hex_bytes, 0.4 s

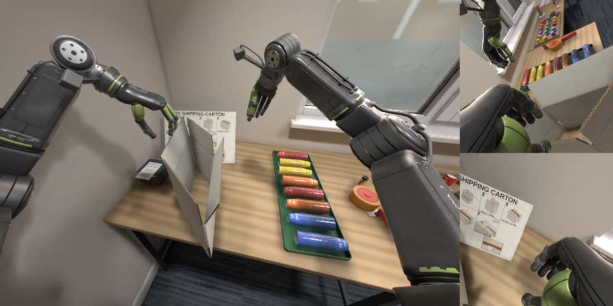R 73 233 523, -27 96 -8, 15 12 98, 34, tips 15 23 124, 21 72 125, 4 71 126, -13 72 121, -28 73 110. L -199 227 388, 9 100 -1, -96 9 -28, 34, tips 15 -23 124, 21 -71 125, 4 -71 126, -13 -72 121, -27 -74 109. Base. Head -5 38. Camera 619, 0 62 79, 100 0 0

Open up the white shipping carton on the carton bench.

7457967F68408467A2A6780080080080080080080080080080080080080080080073886C9A772B7B5B5BA5F800800800800800800800800800800800800800800800800800800800800
